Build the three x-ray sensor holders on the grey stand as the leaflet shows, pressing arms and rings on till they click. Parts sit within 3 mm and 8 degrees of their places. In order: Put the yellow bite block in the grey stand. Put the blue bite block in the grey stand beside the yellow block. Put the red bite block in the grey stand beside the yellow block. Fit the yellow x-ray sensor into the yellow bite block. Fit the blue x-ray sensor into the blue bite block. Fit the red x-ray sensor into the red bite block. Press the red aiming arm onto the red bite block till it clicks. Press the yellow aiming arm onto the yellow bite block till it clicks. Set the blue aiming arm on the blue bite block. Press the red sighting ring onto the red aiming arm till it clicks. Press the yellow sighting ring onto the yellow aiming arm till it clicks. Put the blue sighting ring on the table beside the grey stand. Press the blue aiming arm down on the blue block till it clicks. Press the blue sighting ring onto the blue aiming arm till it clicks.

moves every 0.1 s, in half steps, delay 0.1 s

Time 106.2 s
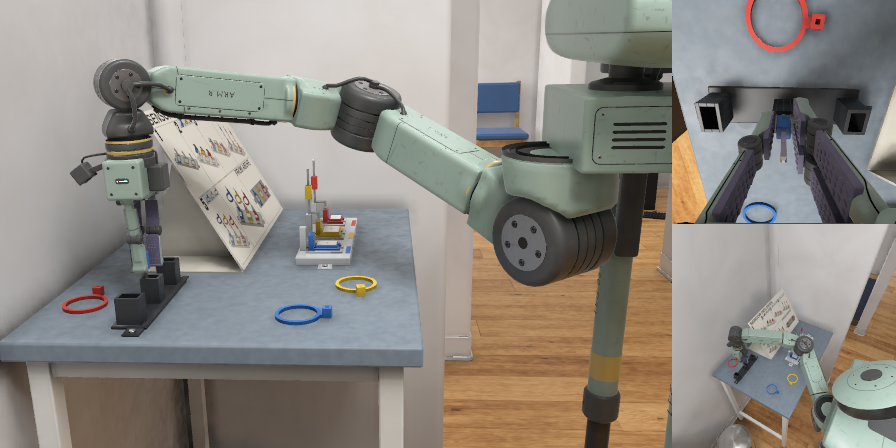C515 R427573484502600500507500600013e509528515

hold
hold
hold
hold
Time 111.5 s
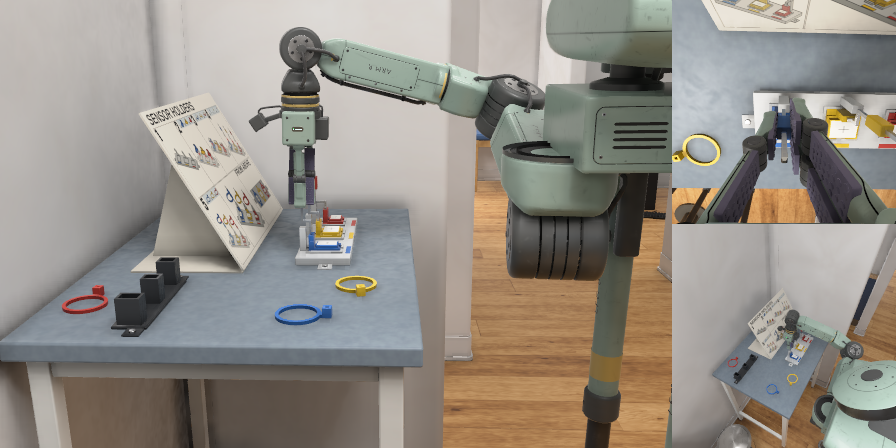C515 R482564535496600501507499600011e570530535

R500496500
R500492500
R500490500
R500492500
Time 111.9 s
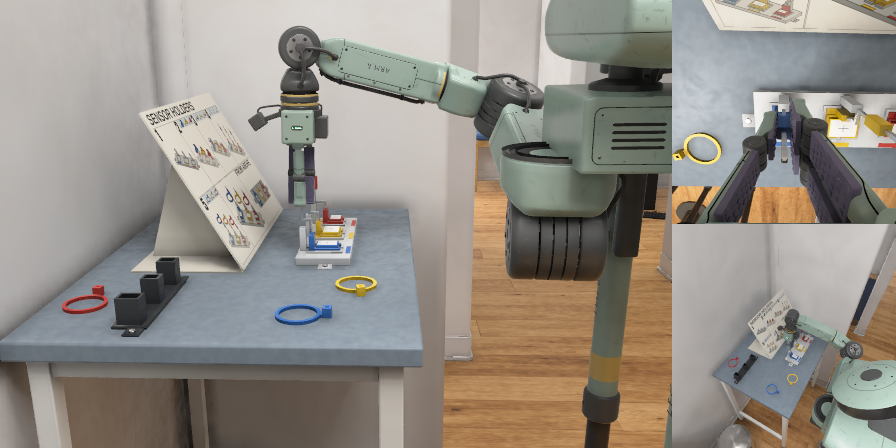C515 R482563535497600501507500600011e570529535

hold
hold
hold
R500504500
R500510500
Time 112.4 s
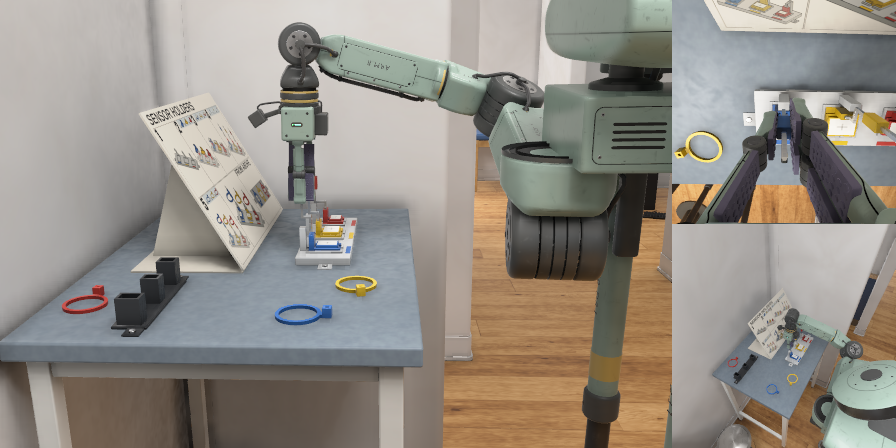C515 R482562535497600501507499600011e570529535

R500512500
R500512500
R500510500
R503514499
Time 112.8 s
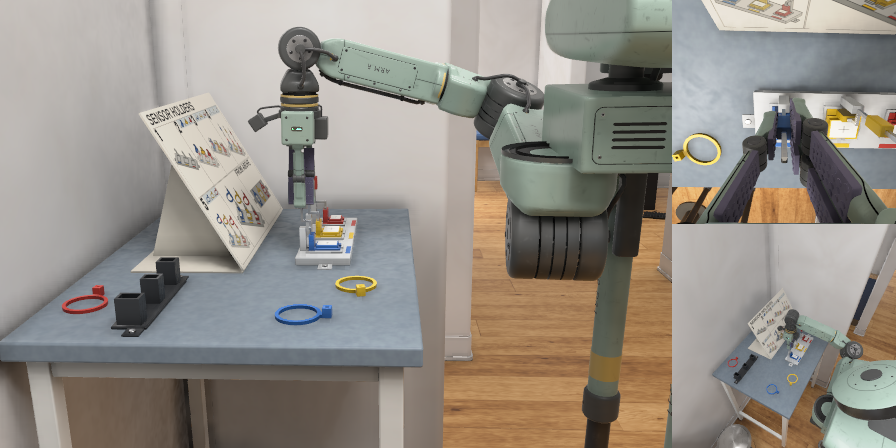C515 R482564535497600501507499600011e570529535

R503518499
R502520501
R502520501
hold
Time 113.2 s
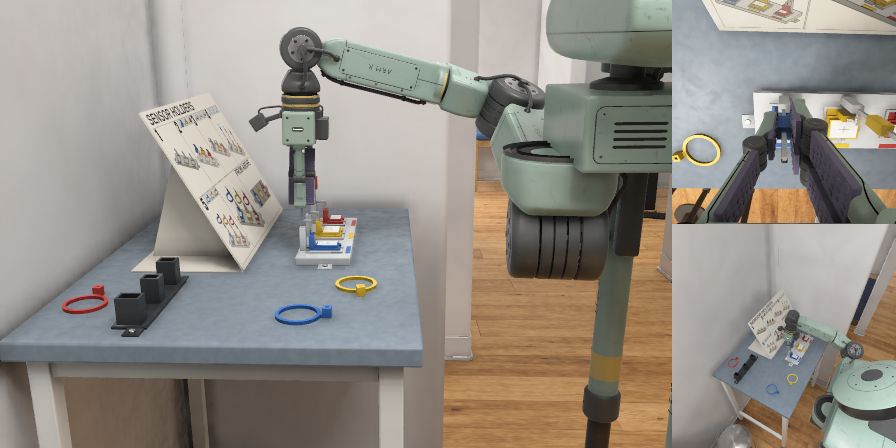C515 R482564535496600501507499600011e570530535

hold
R502516501
R502512501
R500504500
R500496500
R500492500
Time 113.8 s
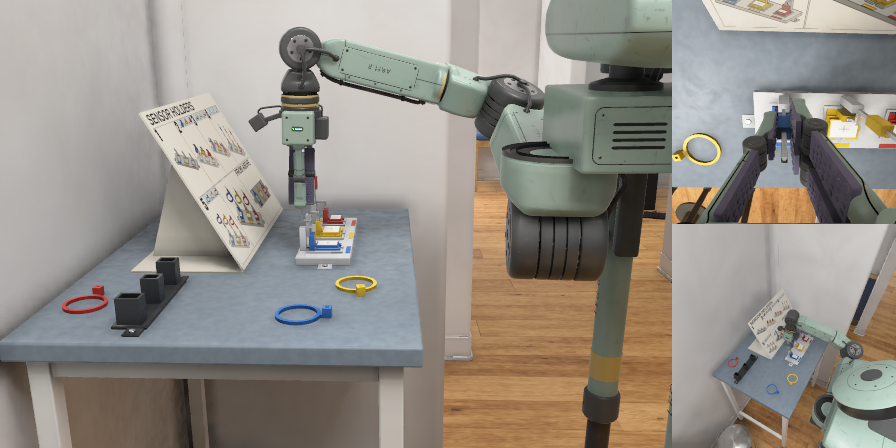C515 R482563535497600501507499600011e570529535

R500490500
hold
R500498500
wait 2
R498504499
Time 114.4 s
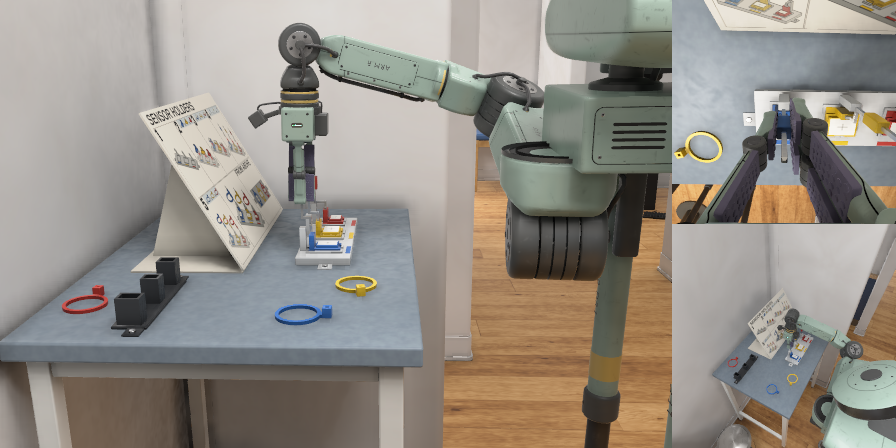C515 R482562535497600501507500600011e570529535

R497508501
R499512502
R500512500
R503510499
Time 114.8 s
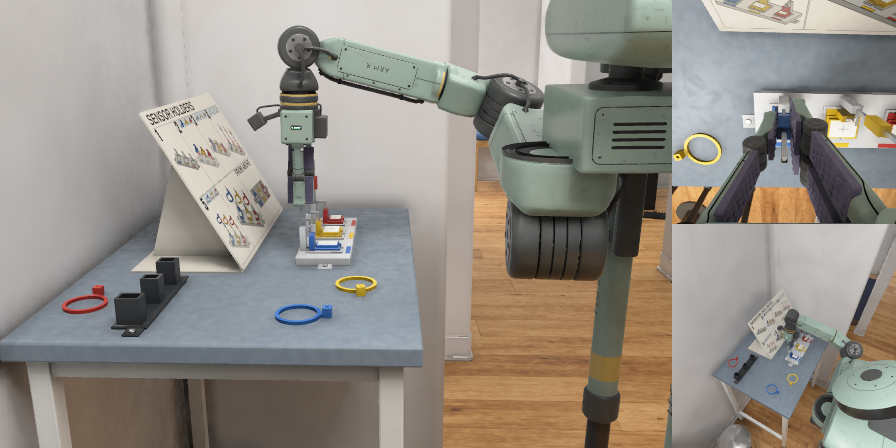C515 R482563535497600501507500600011e570529535

R503514499
R503518499
R503520499498502499500
hold
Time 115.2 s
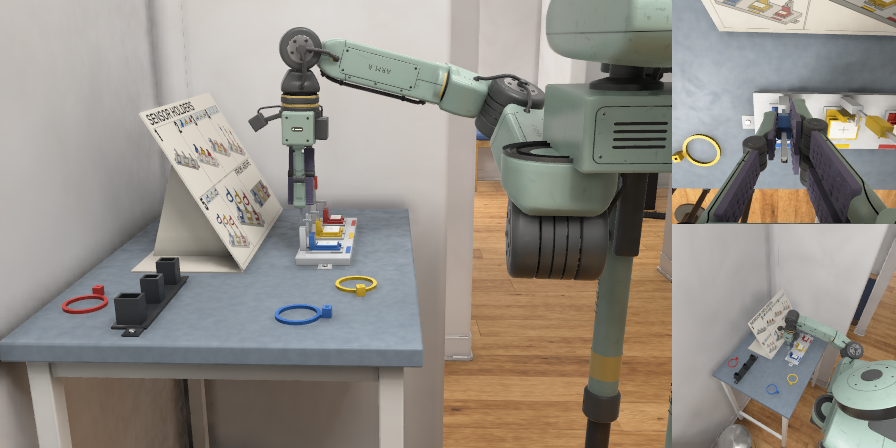C515 R482564535496600501507499600011e570529535

hold
R503516499
R502512501
R500504500
R500496500
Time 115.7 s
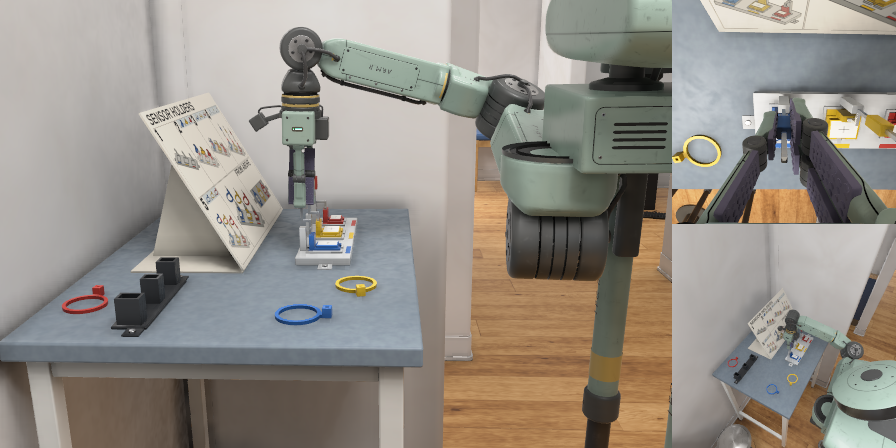C515 R482564535496600501508499600011e570530535

R500492500
R500490500
R498494499
hold
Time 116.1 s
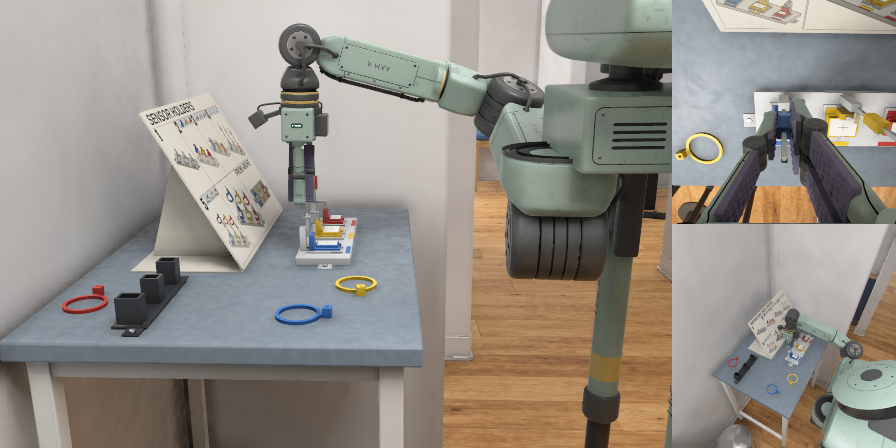C515 R482562535497600500508500600011e570529535

hold
hold
R502504501
R504508500
R504510500
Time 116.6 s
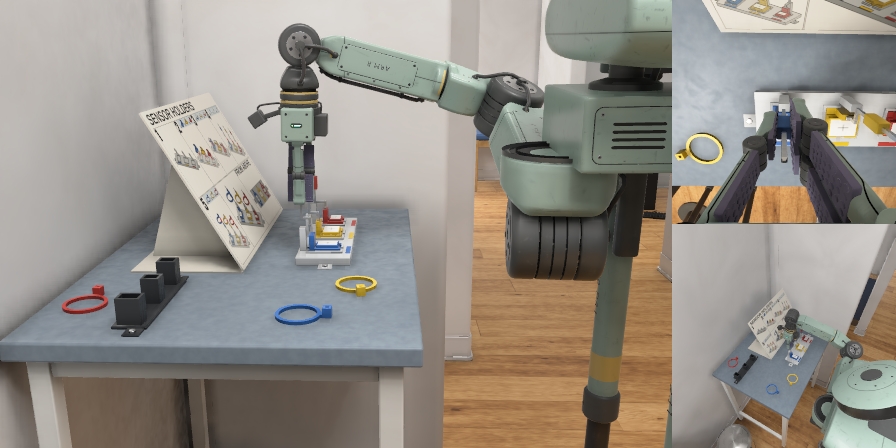C515 R482563535497600501508500600011e570529535

R502510501
R500512500
R500512500
R500512500
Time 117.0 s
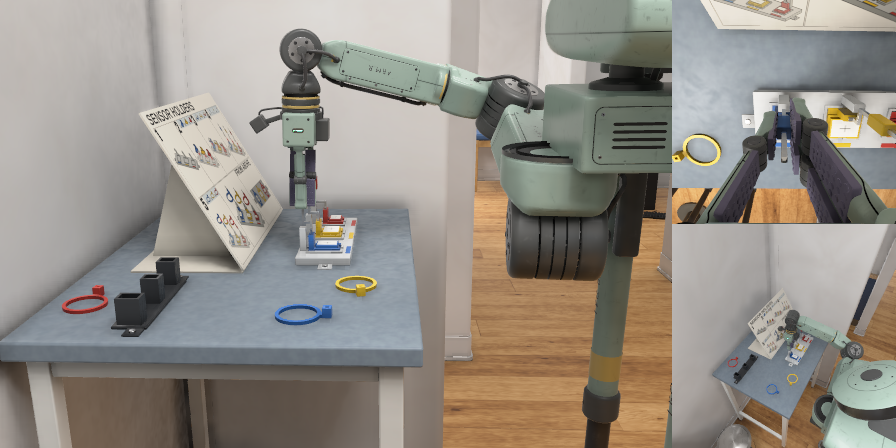C515 R482565535497600501508500600011e570530535

R500508500
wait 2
R498502499
R498496499
R498490499
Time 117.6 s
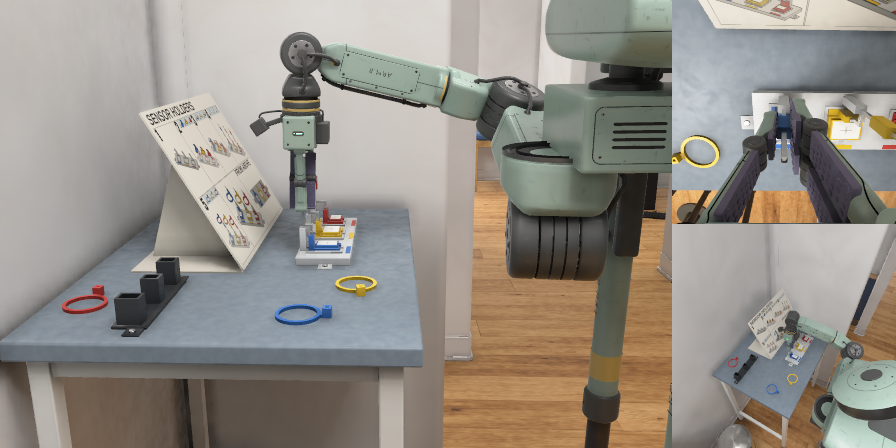C515 R482565535497600501508500600011e571530535

R500482500
R500484500
R500488500
hold
